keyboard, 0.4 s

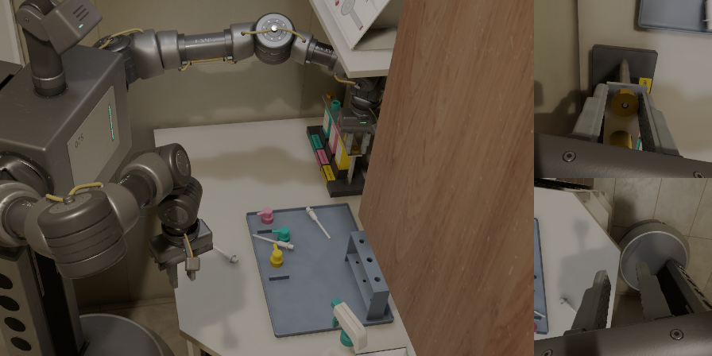R -102 1052 864, 0 100 0, -84 0 -54, 28. L 312 1165 1425, 0 100 0, -100 0 -6, 32. Base. Camera 1327, 4 67 74, 100 -6 0

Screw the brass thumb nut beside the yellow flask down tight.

L> q50
